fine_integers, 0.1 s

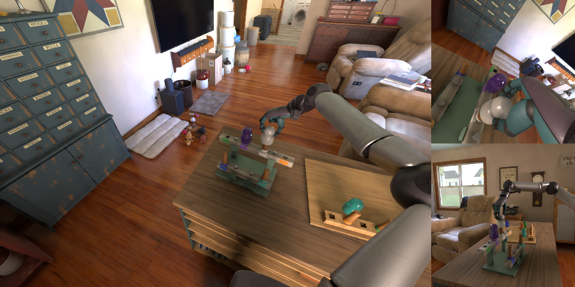R 638 207 264, 0 2 -100, 25 97 2, 41, tips 15 20 124, 23 75 125, 6 75 125, -10 43 56, -22 42 51. Base. Camera 19 188 735, 66 30 -69, 41 -91 0
63821,20669,26415,-4023,-31150,-260,4067,1470,1955,12430,2318,7531,12546,597,7513,12530,-1007,4346,5579,-2188,4167,5110,0,0,0

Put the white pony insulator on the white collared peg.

63849,20692,25027,-4019,-31158,-259,2588,1595,5054,11531,2220,6059,12246,601,5953,12026,-1044,4308,5580,-2121,4079,5171,-2,-8,1
